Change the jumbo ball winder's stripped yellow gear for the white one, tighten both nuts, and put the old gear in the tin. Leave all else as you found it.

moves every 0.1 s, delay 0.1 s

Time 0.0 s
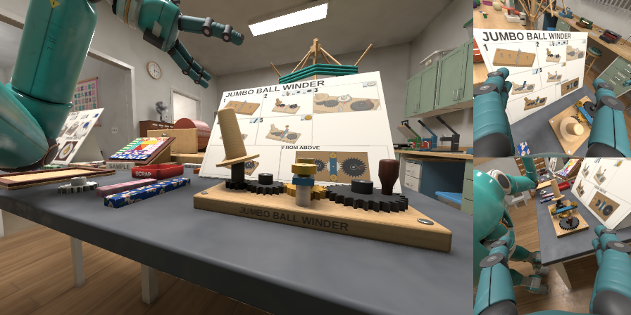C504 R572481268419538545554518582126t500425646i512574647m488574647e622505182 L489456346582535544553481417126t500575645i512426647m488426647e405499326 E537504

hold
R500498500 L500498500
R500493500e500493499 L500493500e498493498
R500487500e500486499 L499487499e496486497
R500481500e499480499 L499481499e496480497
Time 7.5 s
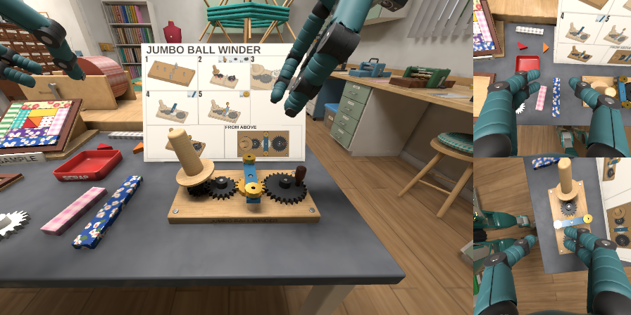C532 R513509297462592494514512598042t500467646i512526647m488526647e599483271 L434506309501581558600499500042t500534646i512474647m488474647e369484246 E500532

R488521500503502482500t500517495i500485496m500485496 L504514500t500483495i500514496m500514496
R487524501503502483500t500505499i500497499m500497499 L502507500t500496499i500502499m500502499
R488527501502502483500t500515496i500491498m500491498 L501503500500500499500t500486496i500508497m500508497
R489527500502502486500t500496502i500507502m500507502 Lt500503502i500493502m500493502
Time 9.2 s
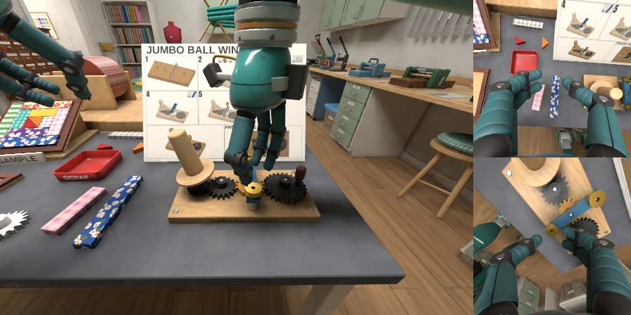C532 R505534298500600500563500578031t500476645i512523647m488523647e576488280 L435512309500582557600499502031t500524645i512476647m488476647e371488247 E500532

R499512500500547500500
R500511501500538500500
R500510500500526500500t500504500i500496500m500496500
R500508500500513500500i500495500m500495500
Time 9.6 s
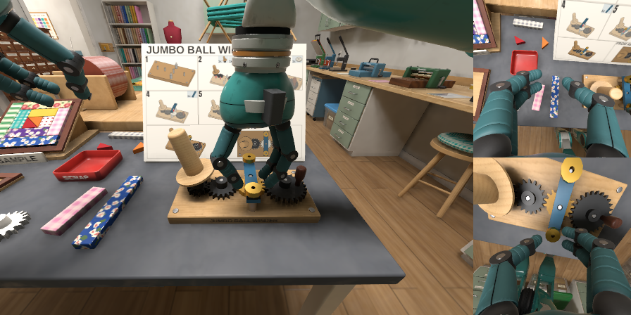C532 R504539298500600500597500523031t500476645i512523647m488523647e575493278 L435511309500582557600499502031t500524645i512476647m488476647e371488247 E500532

R500506500500504500500t500504500i500495500m500495500
R500504500t500504500i500495500m500495500
Rt500502500i500495500m500495500
Rt500499500i500495500m500499500
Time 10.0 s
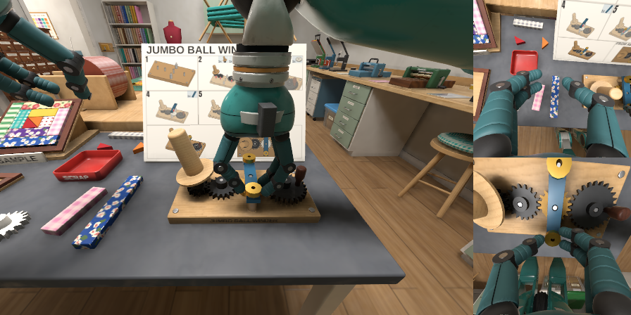C532 R504542298500600500599500511021t500480645i512518647m488518647e574495278 L435511309500582558600499502031t500524645i512476647m488476647e371488247 E500532

Rt500503499i500498499m500497499
R500500500500496500500t500509497i500495498m500494498
R500500499500475500500t500514495i500492496m500491496
R500500499500453500500i500492497
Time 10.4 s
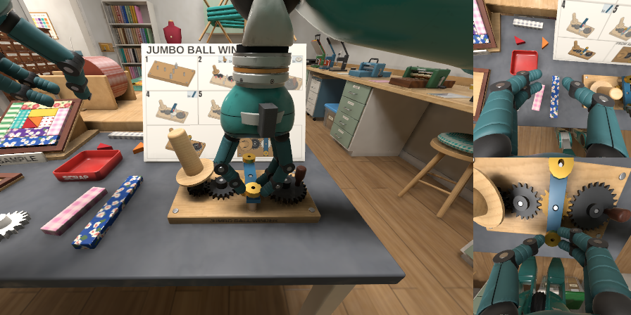C532 R504542298500600500598500518018t500481645i512516647m488517647e574495278 L435511309500582557600499502031t500524645i512476647m488476647e371488247 E500532

R500500499500443500500i500492497m500491497
R501500499500441500500t500512496i500492497m500491497
R501500499500440500500t500513496i500491497m500489497
R502500499500440500500t500513495e504485504
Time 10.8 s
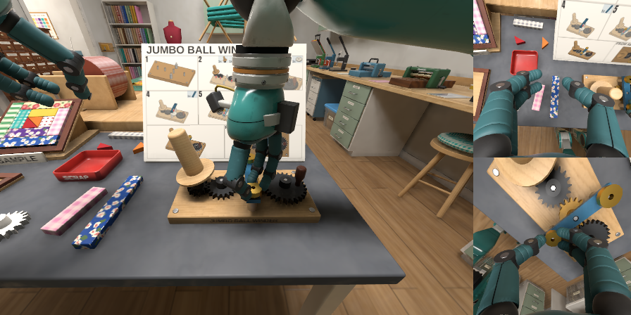C532 R504542298500600501553499585017t500482645i512515646m488516646e575491279 L435511309500582558600499502031t500524645i512476647m488476647e371488247 E500532

R502500499500439500500
R502500499500440500500
R503500500500440500500
R503500500500440500500
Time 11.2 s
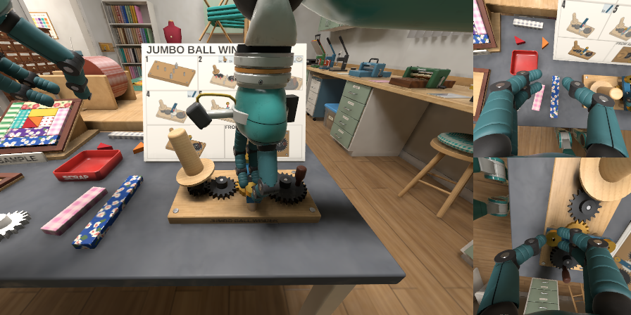C532 R505542298500600501467499594016t500483645i512515646m488516647e577486280 L435511309500582557600499502031t500524645i512476647m488476647e371488247 E500532

R503500501500439499500
R502500501500439499500
R502500501500440499500
R502500501500440500500
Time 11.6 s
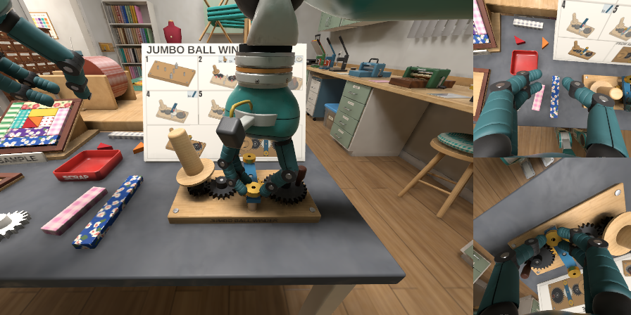C532 R505542298500600501406500533016t500483645i512516646m488516647e577482281 L435511309500582558600499502031t500524645i512476647m488476647e371488247 E500532

R502501502499440500500
R502501502500440499500
R501500502500440499500e499489502
R501501501500440500500
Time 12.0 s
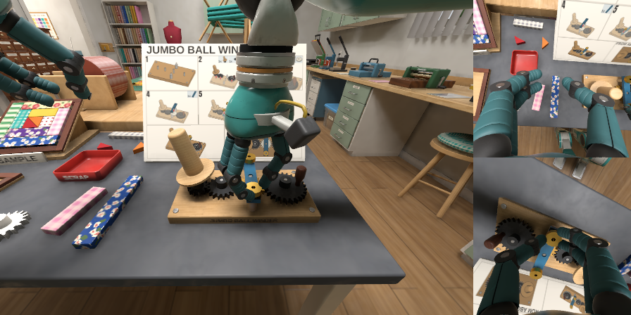C532 R505542298500600501415501447016t500483645i512516646m488517647e577479282 L435511309500582558600499502031t500524645i512476647m488476647e371488247 E500532

R501501501500440500500
R501501501500441499500
R500501501500440499500
R500500501500440500500
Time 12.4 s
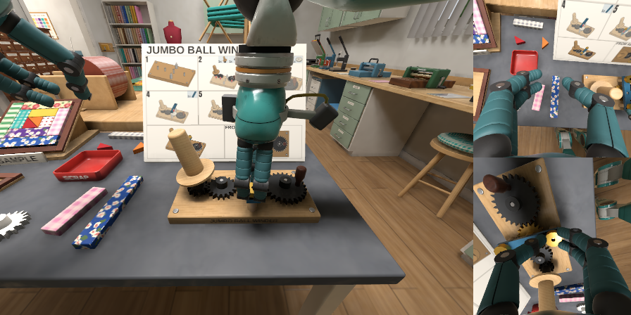C532 R505542299500600501487501401016t500483645i512515646m488516647e577476282 L435512309500582557600499502031t500524645i512476647m488476647e371488247 E500532

R500500500500440500500
R500501500500440500500t500509497i500493498m500491497
R500501500500439500500t500503499i500498499m500497499
R500500500500443500500t500499500i500501500m500501500e499492501
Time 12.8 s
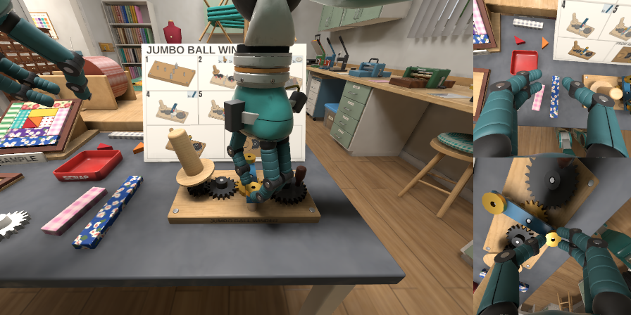C532 R505542299500600500568500427016t500482645i512515646m488516647e576474283 L435511309500582557600499502031t500524645i512476647m488476647e371488247 E500532

R500500500500465500500t500498500i500503500m500503500
R500500500500487500500t500498500i500504500m500504500
Rt500498500i500504500m500504500
R500500500
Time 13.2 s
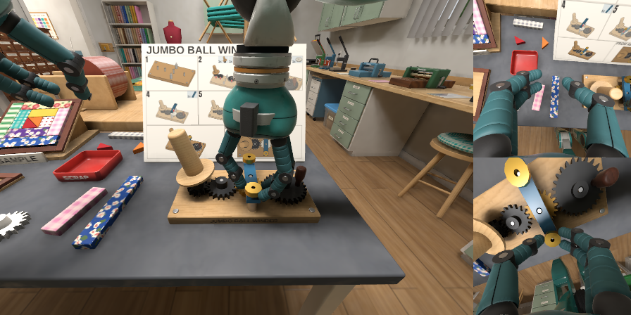C532 R505542299500600500593500462023t500479645i512518646m488519647e576472283 L435512309500582557600499502031t500524645i512476647m488476647e371488247 E500532

R500500500500504500500i500502500m500502500
R500500500500524500500i500502500
R501500500500547500500t500499500
R501500500500558500500
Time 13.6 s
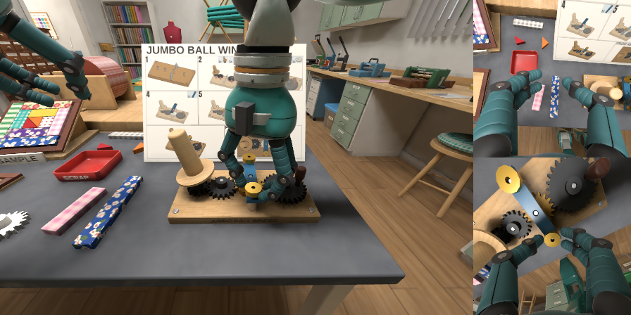C532 R505542299500600500581500441026t500478645i512521646m488522647e576472283 L435512309500582558600499502031t500524645i512476647m488476647e371488247 E500532

R501500500500560500500
R500500500500560500500e500503500
R501501500500560499500
R501500500500560499500
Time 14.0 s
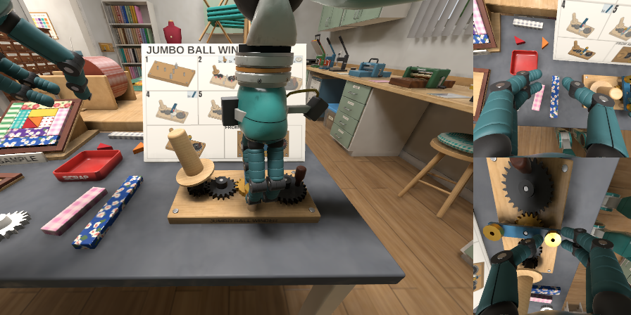C532 R505542299500600500505500400027t500477645i512522646m488522647e576475283 L435512309500582557600499502031t500524645i512476647m488476647e371488247 E500532

R501500500500560500500
R500500499500560500500
R500500499500560500500
R500500499501560500500e500504499
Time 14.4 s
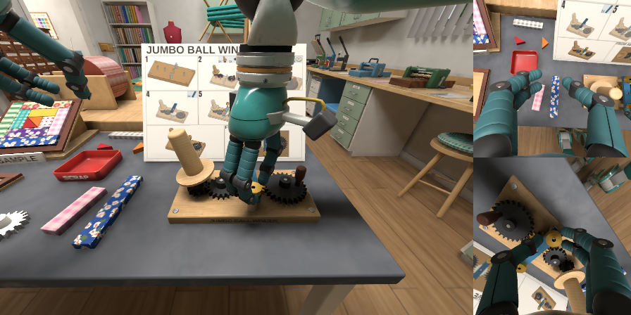C532 R505542298500600500426500433028t500477645i512522646m488522647e577477282 L435511309500582558600499502031t500524645i512476647m488476647e371488247 E500532

R500500500501560500500
R500500500500561500500
R500501499499560500500
R499500499500560500500
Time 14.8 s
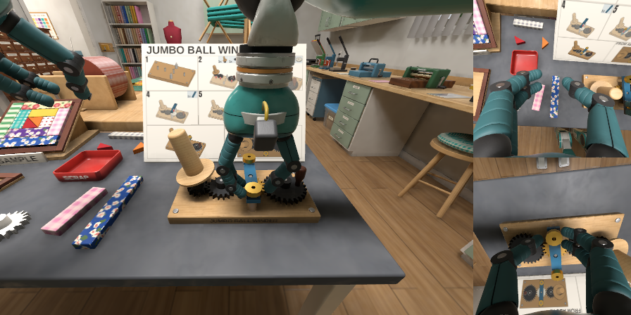C532 R505542298501600500401500516028t500477645i512522646m488522647e577480281 L435512309500582557600499502031t500524645i512476647m488476647e371488247 E500532

R499500500500560500500e500506499
R500500500500560500500
R500500500500560500500
R499500499500560500500
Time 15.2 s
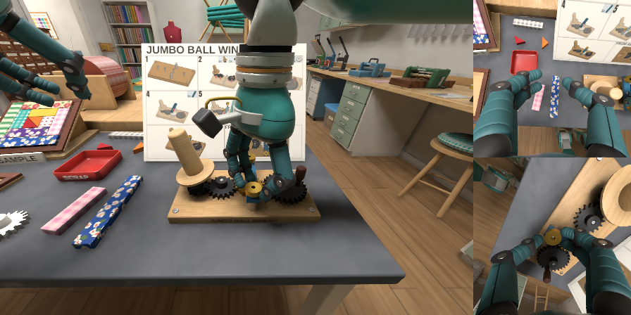C532 R505542298500600500450500586028t500477645i512522646m488522647e577483281 L435511309500582557600499502031t500524645i512476647m488476647e371488247 E500532

R499500500500560500500
R499500500501560500500e499508498
R499500500501560500500
R499500500500560500500
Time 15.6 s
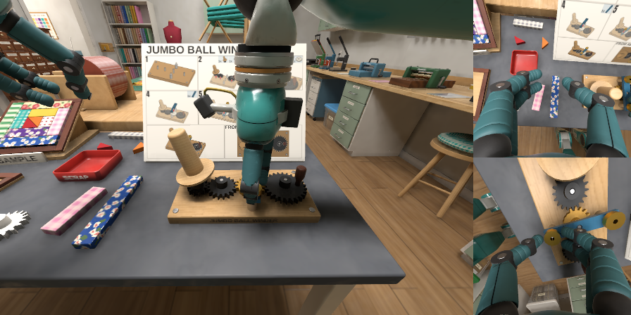C532 R505542298500600501536499593028t500477645i512522646m488522647e576488280 L435511309500582557600499502031t500524645i512476647m488476647e371488247 E500532

R500500500500560500500t500504500i500496500m500495500
R500500501500560500500t500505500m500494500
R499500501500556500500i500495500m500494500e497509497
R500501501500536500500t500499500i500495500m500494500
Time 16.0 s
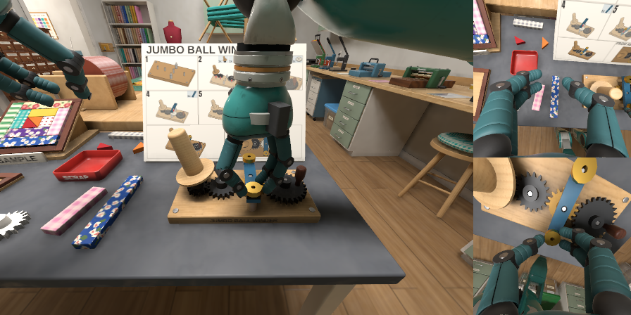C532 R505542298500600500595499532021t500480646i512519646m488518647e575493278 L435511309500582558600499502031t500524645i512476647m488476647e371488247 E500532

Rt500499500i500495500m500494500
R500500500500502500500t500504499i500499500m500497499
Rt500510497i500498499m500496498
R499500500500496500500t500514495i500495497m500493496
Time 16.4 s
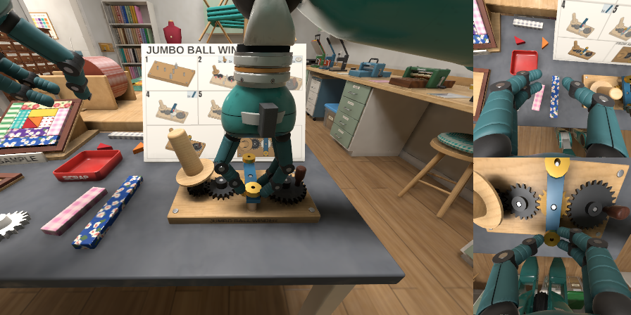C532 R505542298500600501599499511020t500479646i512516647m488516648e575495278 L435511309500582557600499502031t500524645i512476647m488476647e371488247 E500532

R500500500500475500500i500494497m500491496
R501500499500453500500i500492497
R501500499500442500500t500511496i500493498
R501500499500440500500
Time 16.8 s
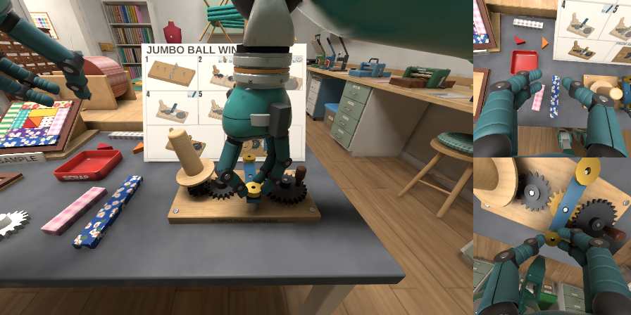C532 R505542298500600501584499554017t500482645i512516646m488515647e575493278 L435511309500582557600499502031t500524645i512476647m488476647e371488247 E500532

R501500499500440500500
R502500499500440500500
R502500500500440500500e503486503
R502500500500440500500
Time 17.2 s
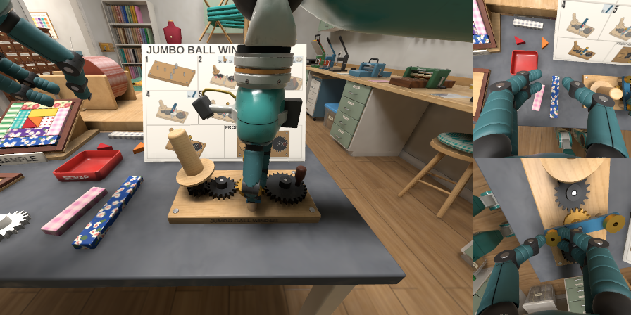C532 R505542298500600501511499599017t500482645i512516646m488515646e576488280 L435511309500582558600499502031t500524645i512476647m488476647e371488247 E500532

R502500500500439500500
R502500500500440499500
R502500500500440499500
R502500500500439500500
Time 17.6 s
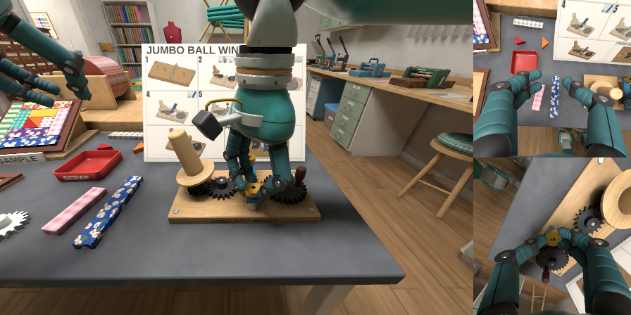C532 R505542298500600501430500571017t500483645i512517646m488515646e577484281 L435512309500582557600499502031t500524645i512476647m488476647e371488247 E500532

R502500501499439500500
R501500501500439499500
R501500501500440499500t500509497i500491497m500490497
R501500500500440500500
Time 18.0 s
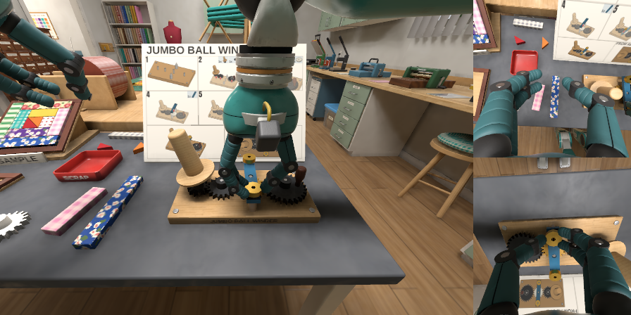C532 R505542298500600501401500489017t500483645i512517646m488516647e577480281 L435512309500582557600499502031t500524645i512476647m488476647e371488247 E500532

R501500500500440500500e500490502
R501500500500440499500
R501500500500439499500
R501501500500440500500
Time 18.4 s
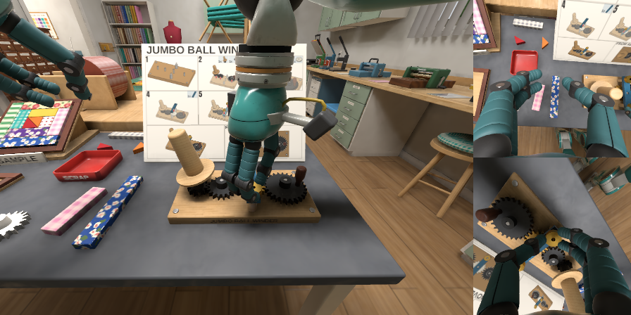C532 R505542298500600501446501416017t500483645i512516646m488516647e577477282 L435512309500582557600499502031t500524645i512476647m488476647e371488247 E500532

R501500500500440500500
R501500500500440499500
R501501500500440499500
R501501500500440500500t500508497i500495498m500493497
